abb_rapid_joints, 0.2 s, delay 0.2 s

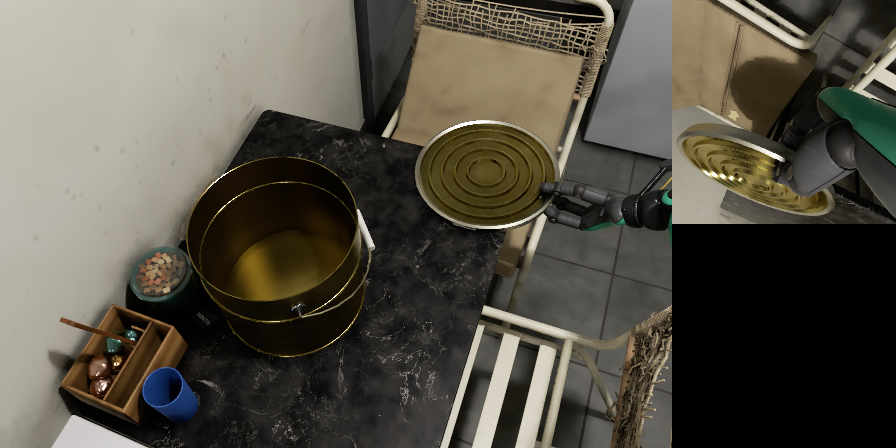R joints 83 27 40 61 -66 78, 378 -596 17, 99 -14 5, 5 0 -100, 3, tips 22 46 153, 31 69 154, 6 70 154. Camera 401 253 1089, 29 -49 -83, -92 -38 -10
MoveAbsJ [83.2,26.9,40.1,61.2,-65.8,78.0], vmax, fine, tool0;
g_MoveTo 3.0;
Set_thumb [21.9,46.3,152.9];
Set_index [30.5,69.3,154.3];
Set_middle [6.0,70.0,154.2];

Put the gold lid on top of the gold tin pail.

MoveAbsJ [84.2,26.1,42.8,69.1,-70.3,75.5], vmax, fine, tool0;
g_MoveTo 0.0;
Set_thumb [25.3,76.5,139.5];
Set_index [28.9,49.0,145.5];
Set_middle [6.6,59.6,149.1];
